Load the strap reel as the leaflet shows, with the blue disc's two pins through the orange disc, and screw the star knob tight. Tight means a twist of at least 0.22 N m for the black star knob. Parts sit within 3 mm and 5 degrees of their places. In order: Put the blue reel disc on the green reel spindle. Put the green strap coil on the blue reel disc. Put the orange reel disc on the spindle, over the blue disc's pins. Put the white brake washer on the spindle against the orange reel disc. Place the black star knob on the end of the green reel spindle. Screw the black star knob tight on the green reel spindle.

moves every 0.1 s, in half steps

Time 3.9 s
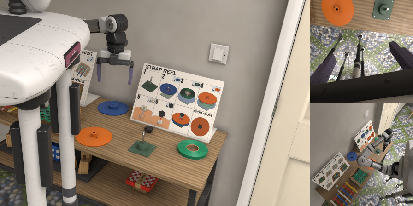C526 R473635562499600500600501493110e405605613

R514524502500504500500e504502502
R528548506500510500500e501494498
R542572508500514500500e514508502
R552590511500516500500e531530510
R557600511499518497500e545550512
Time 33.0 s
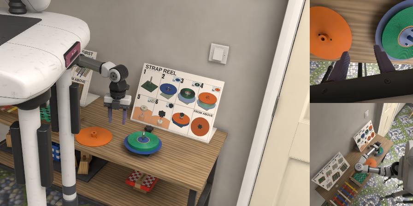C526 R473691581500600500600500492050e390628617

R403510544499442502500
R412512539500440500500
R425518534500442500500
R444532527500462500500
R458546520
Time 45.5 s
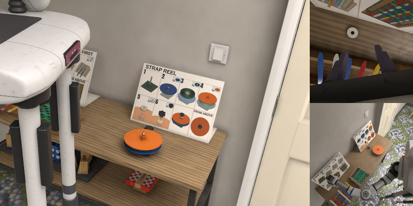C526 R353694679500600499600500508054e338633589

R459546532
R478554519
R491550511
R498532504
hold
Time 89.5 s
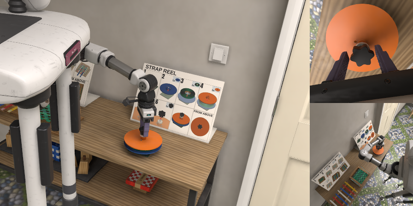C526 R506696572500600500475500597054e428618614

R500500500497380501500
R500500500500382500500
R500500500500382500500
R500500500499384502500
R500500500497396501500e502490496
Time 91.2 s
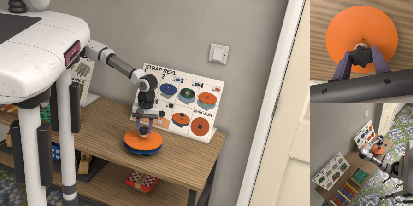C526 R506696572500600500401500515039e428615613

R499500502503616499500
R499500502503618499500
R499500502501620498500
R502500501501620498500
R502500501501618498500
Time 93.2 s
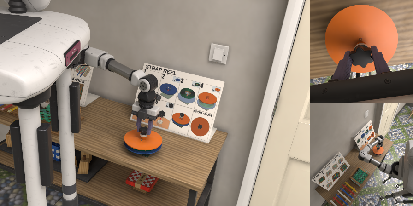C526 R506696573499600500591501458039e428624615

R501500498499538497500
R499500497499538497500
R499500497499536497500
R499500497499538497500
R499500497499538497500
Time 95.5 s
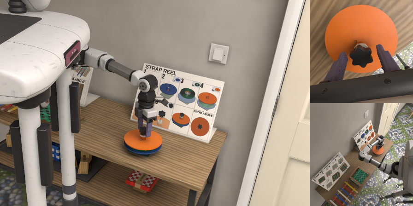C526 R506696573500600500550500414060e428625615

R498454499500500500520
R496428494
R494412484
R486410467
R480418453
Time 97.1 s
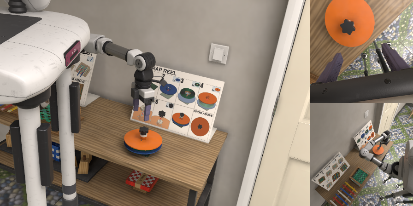C526 R501669561500600500550501414080e427610612

done
